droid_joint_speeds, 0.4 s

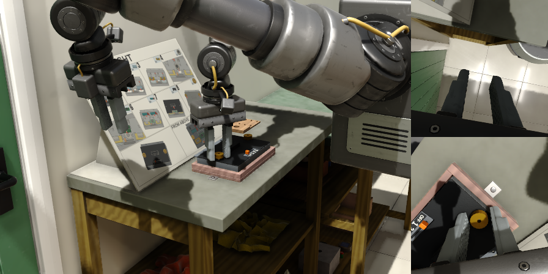R joints 116 -15 -120 98 -51 20 -127, 427 71 49, 0 0 -100, 49 87 0, 27. L joints 133 52 -125 113 -67 31 -116, 474 329 186, 2 -26 -97, -100 -5 0, 27. Torso joints 683. Base. Camera -169 944 486, 55 -76 -35, -82 -58 -3

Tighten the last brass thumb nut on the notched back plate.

[0.00, 0.00, 0.00, 0.00, 0.00, 0.00, -0.01, 0.86, 0.00, 0.00, 0.00, 0.00, 0.00, 0.00, 0.00, 0.75, 0.000, 0.000, 0.000, 0.000]
